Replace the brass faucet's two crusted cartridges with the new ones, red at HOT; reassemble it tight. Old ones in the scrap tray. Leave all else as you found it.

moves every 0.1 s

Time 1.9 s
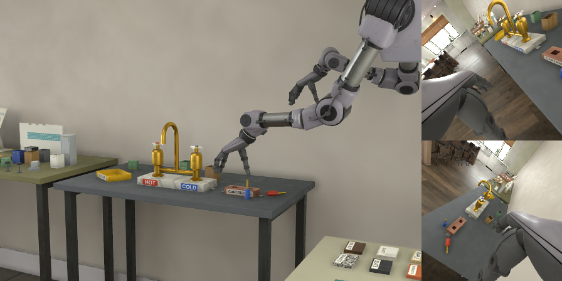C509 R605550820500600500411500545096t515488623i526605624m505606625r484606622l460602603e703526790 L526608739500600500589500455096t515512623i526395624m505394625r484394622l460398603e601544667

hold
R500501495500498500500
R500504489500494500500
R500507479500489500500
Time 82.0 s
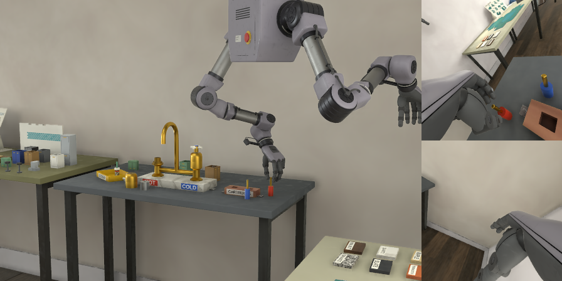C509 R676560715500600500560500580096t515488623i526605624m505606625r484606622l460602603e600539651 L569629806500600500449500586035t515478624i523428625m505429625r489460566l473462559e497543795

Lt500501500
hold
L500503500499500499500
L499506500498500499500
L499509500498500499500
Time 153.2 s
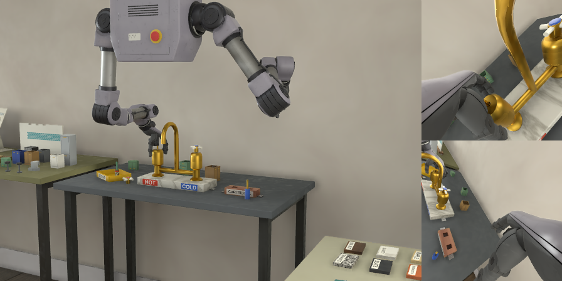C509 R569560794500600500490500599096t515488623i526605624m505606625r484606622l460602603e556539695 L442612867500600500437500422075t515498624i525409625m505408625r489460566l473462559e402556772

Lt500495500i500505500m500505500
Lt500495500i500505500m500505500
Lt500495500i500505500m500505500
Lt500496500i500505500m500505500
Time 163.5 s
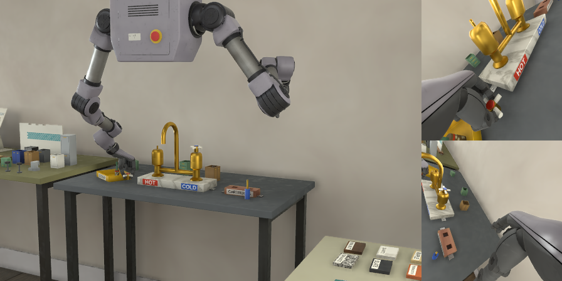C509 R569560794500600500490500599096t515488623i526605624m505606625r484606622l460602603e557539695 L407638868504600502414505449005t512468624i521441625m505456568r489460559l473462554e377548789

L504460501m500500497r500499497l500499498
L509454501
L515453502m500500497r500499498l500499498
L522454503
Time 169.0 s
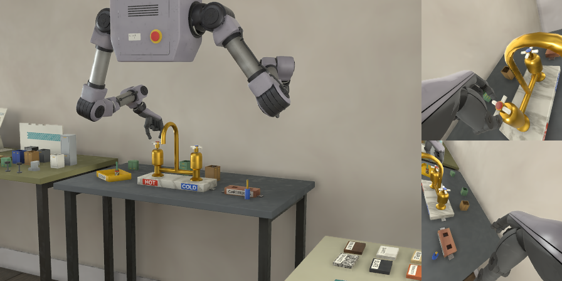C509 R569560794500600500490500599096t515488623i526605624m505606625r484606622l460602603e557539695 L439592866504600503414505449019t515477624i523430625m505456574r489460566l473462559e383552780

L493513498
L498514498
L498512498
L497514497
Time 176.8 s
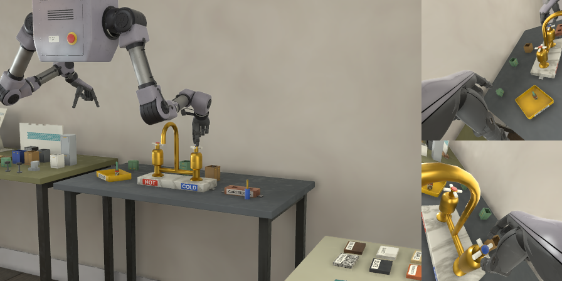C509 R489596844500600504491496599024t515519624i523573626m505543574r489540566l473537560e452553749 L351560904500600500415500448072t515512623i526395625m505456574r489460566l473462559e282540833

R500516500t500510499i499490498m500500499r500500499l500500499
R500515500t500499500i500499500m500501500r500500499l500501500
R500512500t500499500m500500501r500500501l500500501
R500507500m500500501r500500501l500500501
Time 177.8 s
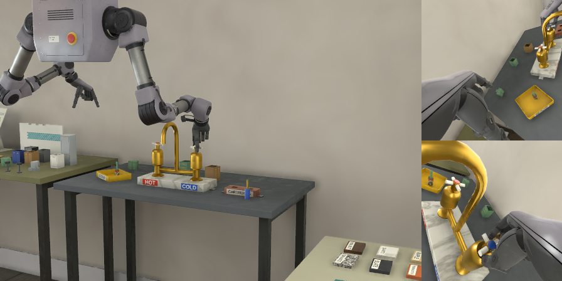C509 R489603844500600504491496599014t515525625i522565626m505544575r489540566l473538560e450553750 L351560904500600500415500448072t515512623i526395625m505456574r489460566l473462559e282540833

Rt500506500i499494500
Rt500505500i499494500
Rt500505499i500499499
Rt501510497i499489496m500500498r500500499l500500499
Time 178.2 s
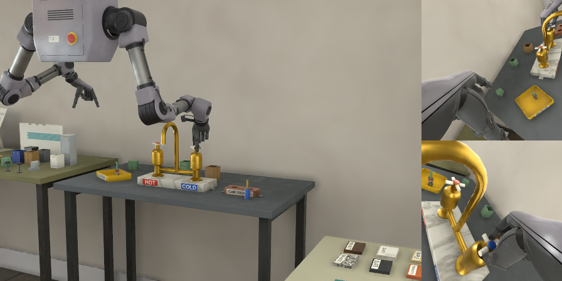C509 R489603844500600504491496599008t515530625i522562626m505544575r489540566l473538560e450553750 L351560904500600500415500448072t515512623i526395625m505456574r489460566l473462559e282540833

Rt502519493i498479491m500500497r500500497l500500497
R500500500t503526490i498471487m500500497
R500499500m500500497r500500497l500500497
R500495500i498473487m500500497r500500497l500500498
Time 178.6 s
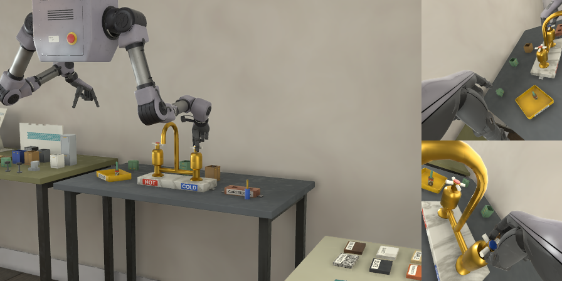C509 R489603844499600504491496599005t513532624i522560625m505544571r489540563l473538557e450553750 L351559904500600500415500448072t515512623i526395625m505456574r489460566l473462559e282540833

R501491500t506525490m500500497r500500497l500500498
R501487501m500500497r500500497l500500498
R501484501
R501484501m500500497r500501497l500501498
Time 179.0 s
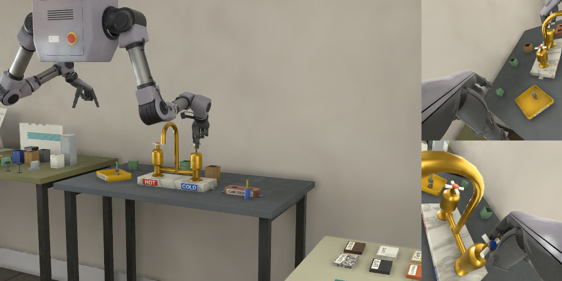C509 R489598844500600505491495599004t512532624i522560625m505544567r489540560l473538554e450553749 L351559904500600500415500448072t515512623i526395625m505456574r489460566l473462559e282540833

R499484498
R492495489t507525490m500500497r500501498l500501498
R485510480
R480527474t508525490m500501498r500501499l500501498
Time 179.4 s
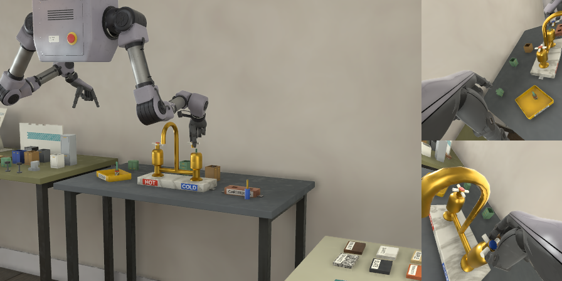C509 R485598839500600504491496599004t512532624i522560625m505544564r488541557l473539552e449552744 L351560904500600500415500448072t515512623i526395625m505456574r489460566l473462559e282540833

R478535472
R477539470
R478540470m500500499r500501499l500501500
R481542474
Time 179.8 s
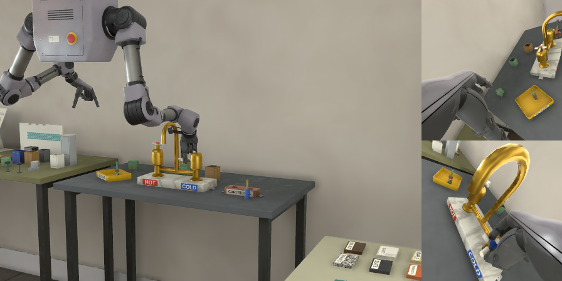C509 R475616825500600504491496599005t514532624i522560625m505545563r488543556l472540551e439551734 L351560904500600500415500448072t515512623i526395625m505456574r489460566l473462559e282540833

R483545478
R487547484
R492547489
R496540494
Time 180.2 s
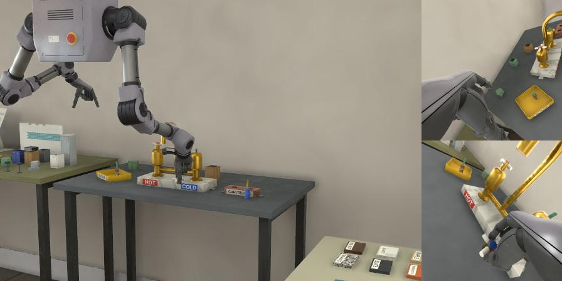C509 R470637819499600504491496599005t514532624i522560625m505545563r488543556l472540551e433552734 L351560904500600500415500448072t515512623i526395625m505456574r489460566l473462559e282540833

R499529498
R500520500
R500514500
R500507500
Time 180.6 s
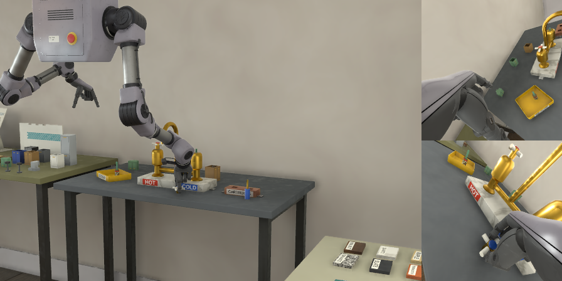C509 R470645819499600505491495599005t514532624i522560625m505545563r488543556l472540551e433554739 L351560904500600500415500448072t515512623i526395625m505456574r489460566l473462559e282540833

hold
R500501500
hold
R500501500t506520493i499480491
Rt502507499i499493498
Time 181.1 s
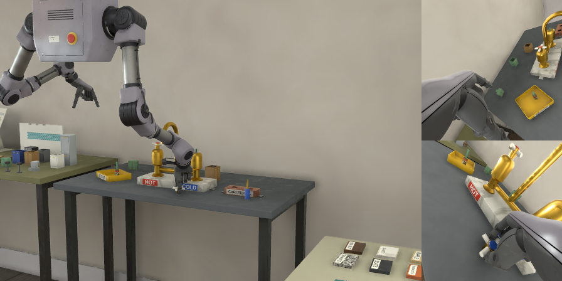C509 R470645819499600505491495599005t514531624i522559625m505545563r488543556l472540551e434554739 L351560904500600500415500448072t515512623i526395625m505456574r489460566l473462559e282540833

Rt500499500i500501500
hold
Ri500501500
Rt500500499
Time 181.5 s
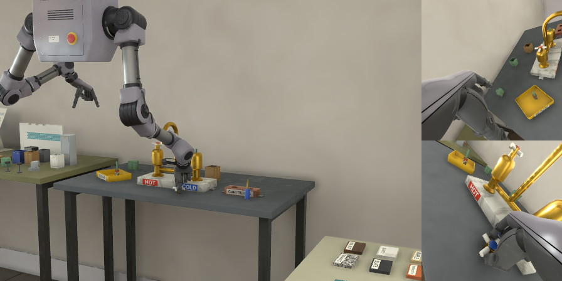C509 R470645819499600504491496599008t513530624i522562626m505545563r488543556l472540551e434554739 L351560904500600500415500448072t515512623i526395625m505456574r489460566l473462559e282540833

Rt500498500i500502500
Rt501493500i501507500m500499503r500499503l500499502
Rt502491501i501509500m500499507r500499505l500499504
Rt502491500i501506500m500498507r500499505l500499504
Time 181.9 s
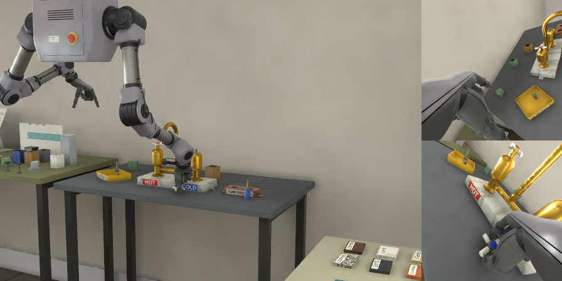C509 R470645819500600504491496599016t514525624i522568626m505544566r488542558l472540553e434554739 L351560904500600500415500448072t515512623i526395625m505456574r489460566l473462559e282540833

Rt501493500m500500506r500499505l500499505
Rt501496500m500500505r500499505
Rr500499504l500499503
R500496500l500499502
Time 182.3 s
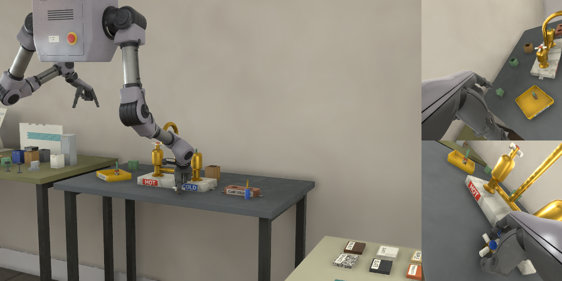C509 R470645819499600504491496599023t516519624i523570626m505543573r489540565l473538558e433554739 L351560904500600500415500448072t515512623i526395625m505456574r489460566l473462559e282540833

R500491500t500500501
R500484500t499503500m500500501r500500501
R500480500t499504500
R500483500
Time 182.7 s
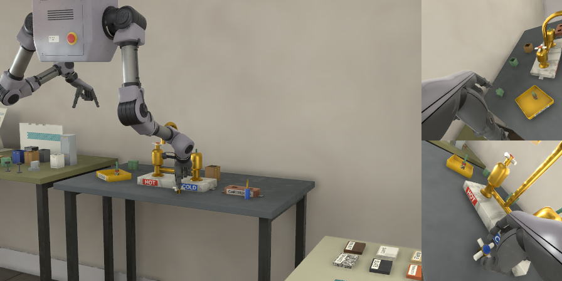C509 R470639819500600504491496599021t515520624i523570626m505543574r489540566l473538559e433553736 L351560904500600500415500448072t515512623i526395625m505456574r489460566l473462559e282540833

R500488500t500502500
hold
hold
hold
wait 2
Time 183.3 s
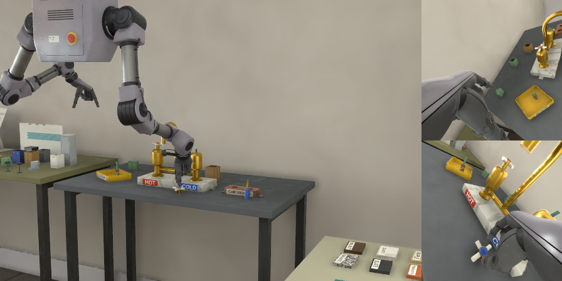C509 R470636819500600504491496599019t515522624i523570626m505543574r489540566l473538559e433552734 L351560904500600500415500448072t515512623i526395625m505456574r489460566l473462559e282540833

Rt500497501i500505501m500500504
Rt500486502i502517502m500505522
Rt500475501i502527501m500529544
Rt500471498i502526499m500552544
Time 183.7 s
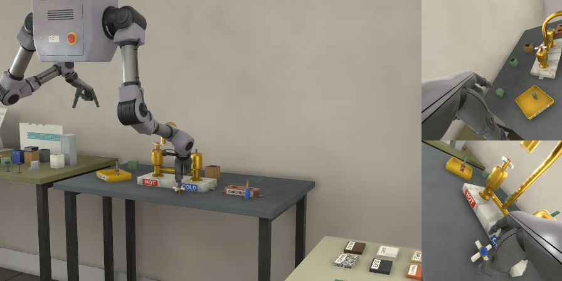C509 R470636819500600504491496599044t515509627i524587628m505549599r489540566l473538559e433552734 L351560904500600500415500448072t515512623i526395625m505456574r489460566l473462559e282540833

Rt500479496i502519496m500555526
Ri501509497m500534506
Rt500496499m500517500
hold
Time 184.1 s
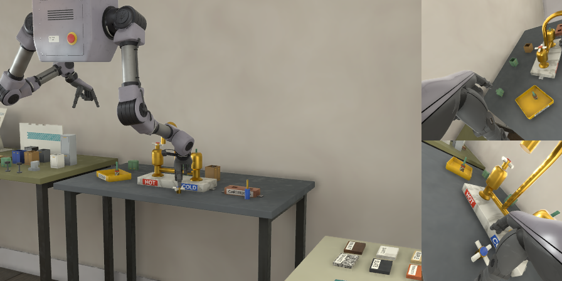C509 R470636819500600504491496599096t515488623i526602626m505603625r489540566l473538559e433552734 L351560904500600500415500448072t515512623i526395625m505456574r489460566l473462559e282540833

hold
hold
R500493500500501500500t500501501i500501500m500498500
R500484500500502500500t500505501i500497500m500495500
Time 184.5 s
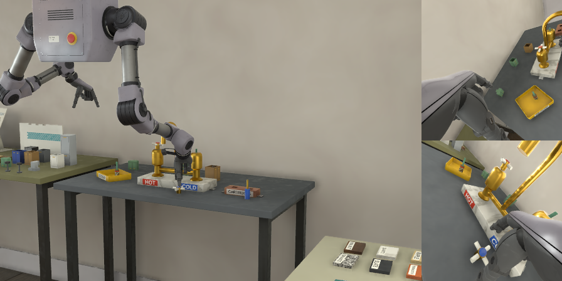C509 R470634819500600505492495600096t515488623i526602626m505605625r489540566l473538559e432552734 L351560904500600500415500448072t515512623i526395625m505456574r489460566l473462559e282540833

R500471500500504500500t500508502i499494500m500491500
R500461500499507500500t500511501i499491500m500490500
R500454500499508500500t500511501i499491500m500489500
R500451502499509500500t500508500i500497500m500495500
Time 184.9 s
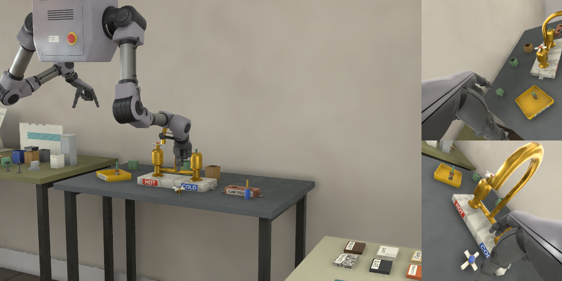C509 R470616819500600504502496600075t515502627i524591626m505593625r489540566l473538559e430550727 L351560904500600500415500448072t515512623i526395625m505456574r489460566l473462559e282540833

R503451505499510501500i500497500m500495500
R507452511499510501500i500502500m500499500
R515459520499510500500t500501501i500496500m500494500r500500499
R521469530499511500500t500499500i500501500m500499500r500499500
